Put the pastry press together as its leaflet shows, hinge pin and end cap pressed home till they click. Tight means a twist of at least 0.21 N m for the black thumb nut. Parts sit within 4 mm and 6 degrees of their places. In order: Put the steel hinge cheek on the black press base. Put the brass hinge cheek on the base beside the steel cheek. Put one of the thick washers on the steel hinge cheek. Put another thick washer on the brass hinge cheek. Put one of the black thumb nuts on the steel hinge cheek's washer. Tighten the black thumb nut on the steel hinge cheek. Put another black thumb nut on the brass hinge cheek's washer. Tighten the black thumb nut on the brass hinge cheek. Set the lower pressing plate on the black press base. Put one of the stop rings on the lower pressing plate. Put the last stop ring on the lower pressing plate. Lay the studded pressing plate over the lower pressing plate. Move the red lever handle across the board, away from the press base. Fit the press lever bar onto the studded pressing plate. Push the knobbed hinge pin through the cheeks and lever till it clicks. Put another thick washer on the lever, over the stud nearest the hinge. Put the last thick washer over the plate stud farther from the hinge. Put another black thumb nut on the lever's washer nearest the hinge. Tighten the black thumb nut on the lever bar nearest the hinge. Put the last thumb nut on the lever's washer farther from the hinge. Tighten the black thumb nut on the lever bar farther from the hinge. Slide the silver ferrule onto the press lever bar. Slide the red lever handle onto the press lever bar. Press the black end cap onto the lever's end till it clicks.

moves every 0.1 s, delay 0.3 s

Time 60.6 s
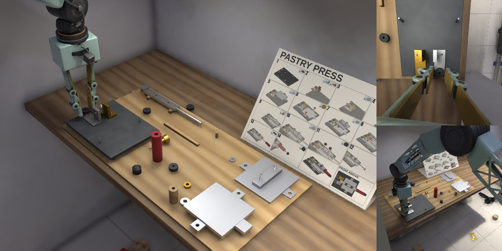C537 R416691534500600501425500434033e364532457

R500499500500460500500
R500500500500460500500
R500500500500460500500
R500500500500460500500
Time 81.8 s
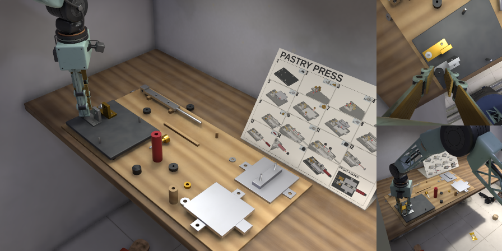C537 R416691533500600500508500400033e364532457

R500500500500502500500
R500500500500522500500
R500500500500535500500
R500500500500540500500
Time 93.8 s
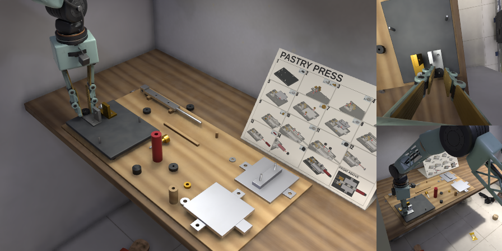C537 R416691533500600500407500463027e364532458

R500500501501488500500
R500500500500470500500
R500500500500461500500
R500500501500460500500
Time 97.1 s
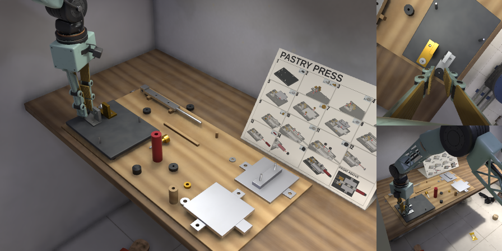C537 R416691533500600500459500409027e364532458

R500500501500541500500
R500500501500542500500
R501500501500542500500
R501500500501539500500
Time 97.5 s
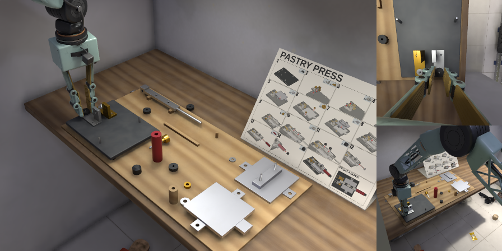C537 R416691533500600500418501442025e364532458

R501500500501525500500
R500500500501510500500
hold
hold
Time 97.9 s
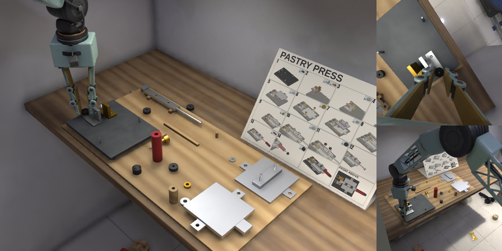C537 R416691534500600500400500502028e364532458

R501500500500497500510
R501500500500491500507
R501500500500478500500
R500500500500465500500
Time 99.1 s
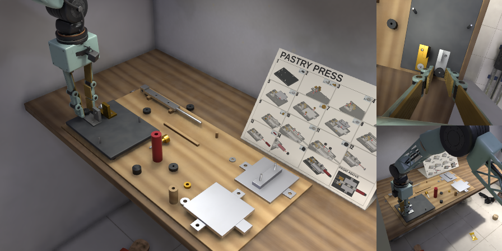C537 R416691534500600501443501418034e364532458

R500500500500481500500
hold
hold
hold
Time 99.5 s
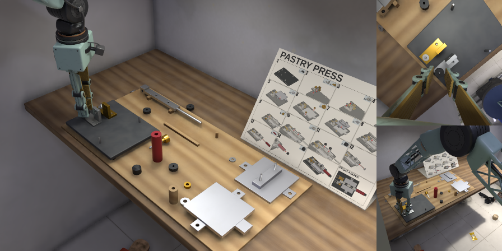C537 R416691534500600501493501400034e364532457

hold
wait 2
R500500500500518500500
R500500500500535500500
R500500501500541500500
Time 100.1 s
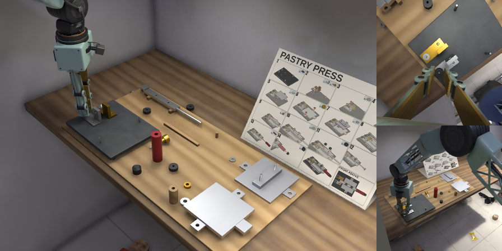C537 R416691533500600501494501400027e364532457

R500500501500541500500
R500500501500540500500
R500500501501541500500
R501500500501534500500
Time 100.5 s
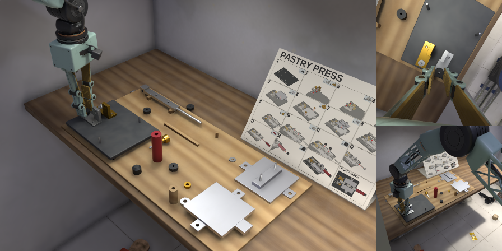C537 R416691533500600500448500415026e364532458

R501500500500518500500
R500500501500505500500
R500500501
hold
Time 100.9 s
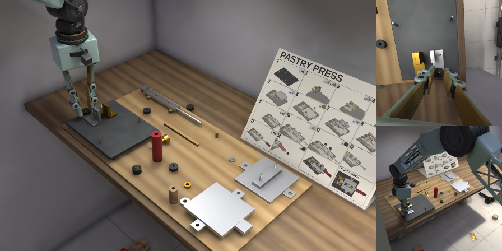C537 R416691533500600500413500451027e364532458

R500500501501498500510
R500500501501494500507
R500500501500485500500
R500500500500471500500
R500500500500462499500
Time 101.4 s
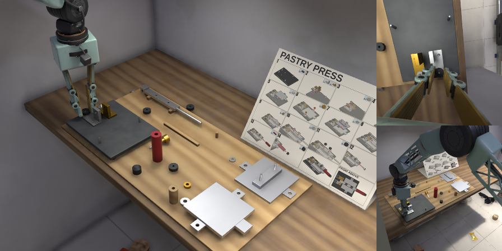C537 R416691533500600500412500452026e364532458

R500500499500459499500
R500500500500460500467
R501500500500473500500
hold
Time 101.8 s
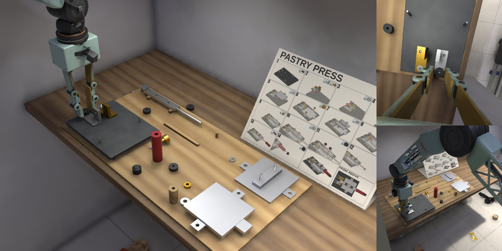C537 R416691534500600500436500423034e364532458

hold
hold
hold
R500500500501517500500
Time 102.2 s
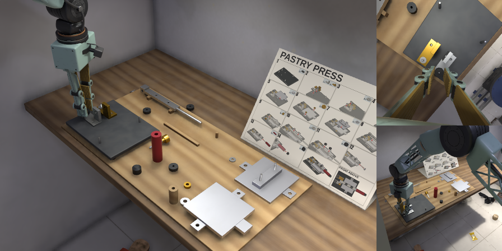C537 R416691533500600500471500404027e364532458

R500500500501534500500
R500500501500540500500
R500500501499541501500
R500500502501542500500
R501500501503542499500
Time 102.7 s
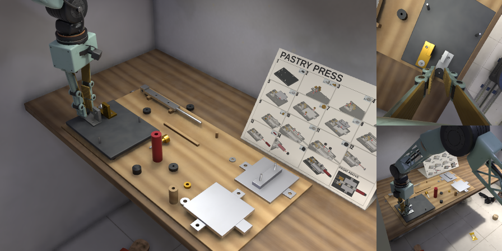C537 R416691533500600501449502414026e364531457

R501500501501534499500
R501500501499517501500
hold
hold
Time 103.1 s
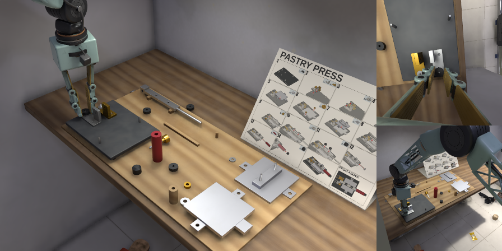C537 R415691533501600501409501459027e364532457

R501500501500501499508
hold
hold
hold
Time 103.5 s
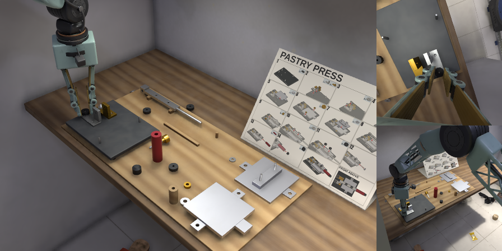C537 R415691533499600500404499473025e364532458

hold
hold
R500490500500499500506
R501479500500496500500
R505472501500488500500
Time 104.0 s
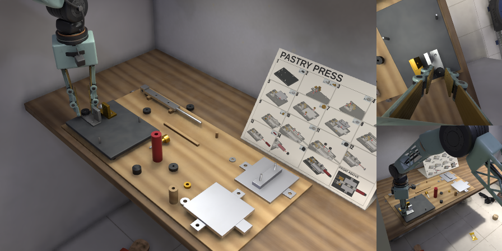C537 R416691534500600500404500474034e364532458

R509474502500480500500
R512484502500471501500
R513493503500464501500
R515499505500461500500
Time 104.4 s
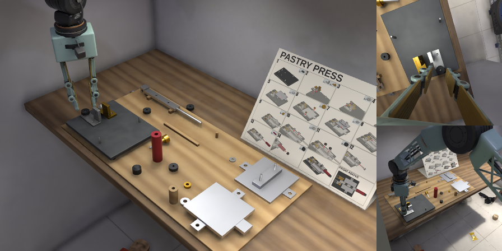C537 R417684534501600500406501466040e363528456

R515501504500461500500
R516500503500462499500
R516501504500462499500
R515500504500462500500
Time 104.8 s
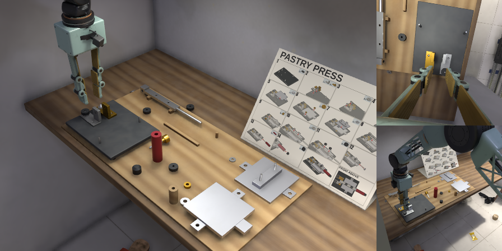C537 R422679535500600501435500424039e365529455

R516501504500462500500
R515501504501462499500
R515500504501461499500
R515499504500461499500
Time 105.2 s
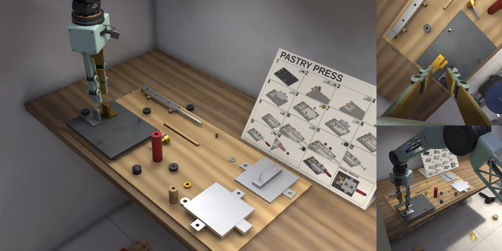C537 R429679537500600500488500401040e369534455

R516501504500462500500
R515501504501462500500
R516500503501462499500
R515501504501462499500
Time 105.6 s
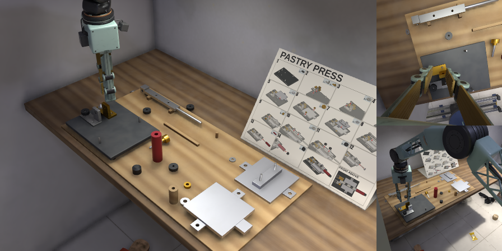C537 R435679538500600500539500408040e372539456

R515500504500462499500
R515501504500462499500
R515500504501462500500
R516501504501461500500
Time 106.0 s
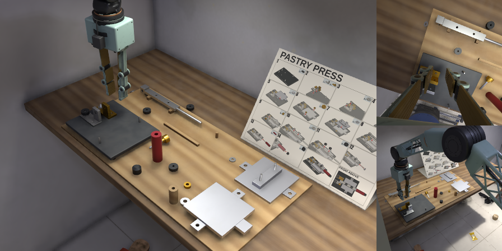C537 R442679540499600500587501451040e376544456

R516501504500461499500
R515500503500462499500
R515501504501462499500
R516501504501462500500
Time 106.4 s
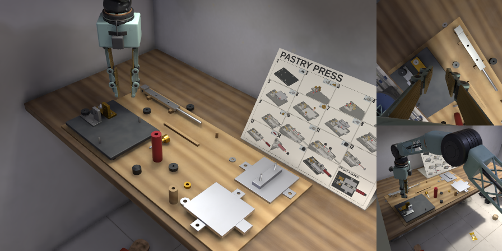C537 R449679542499600500600501508040e380551457

R515503504500462500500
R515511504500461499500
R515516504501461499500
R514522504501466499500
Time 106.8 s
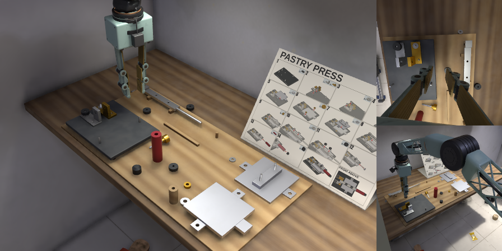C537 R456679544499600500578501562040e384559458

R511527503500473499500
R507523502501483499500
R504516501501492499500
R502506500
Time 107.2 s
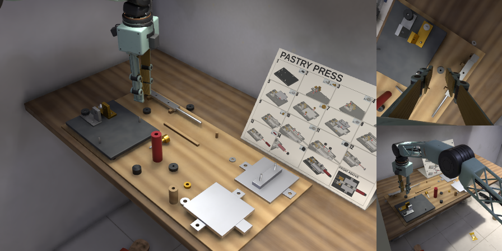C537 R462685545499600499533501595040e388571459

R500502501
R500500500500500500500
R500499500
hold
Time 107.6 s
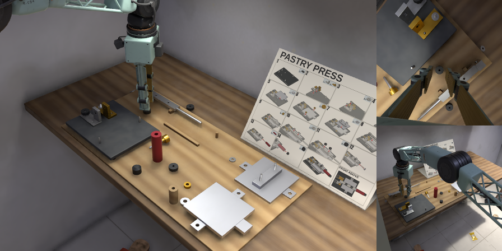C537 R464693546500600500516500599040e389577460

hold
R500502500
R500505500
R500509500
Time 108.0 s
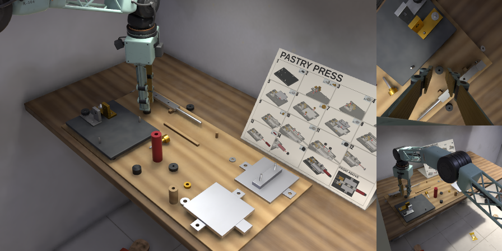C537 R464693546500600500516500599040e389577460

R500512500
R500512500
R500509500
hold
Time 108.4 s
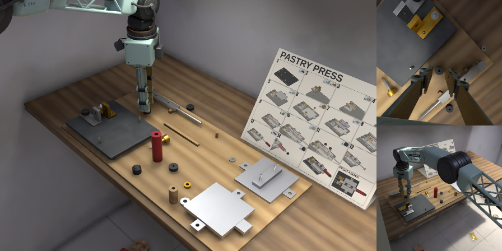C537 R464695546500600500516500599040e389578460

hold
R499500500
R500500500500500500490
hold
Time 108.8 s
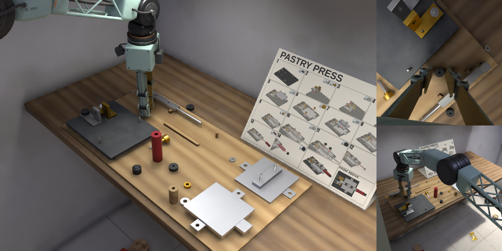C537 R464698546500600500516500599039e390581461

R500500500
hold
R500501500500500500495
R500500500
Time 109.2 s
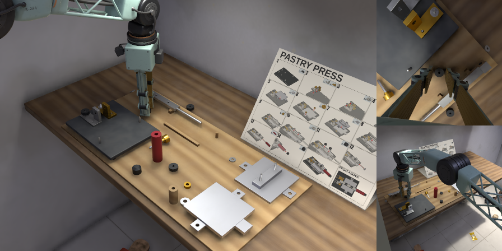C537 R464698546500600500516500599032e389580461

R500500500500500500490
R500500500500500500490
R500500500500500500490
hold
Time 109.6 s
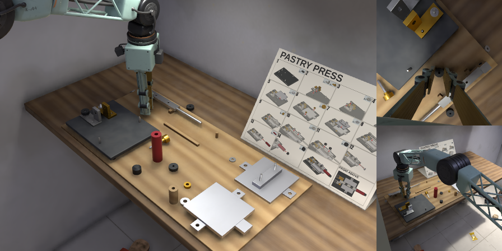C537 R464698546500600500516500599026e389580461

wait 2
R498491500
R495482500
R485474499500498500500
R474474499500496500500
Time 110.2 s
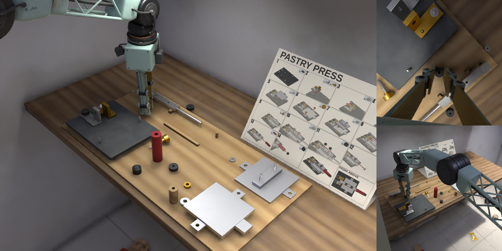C537 R464698546500600500516500599025e389580461

R460474498500494500500
R450477498499492500500
R446485497498491501500
R448494498498492502500
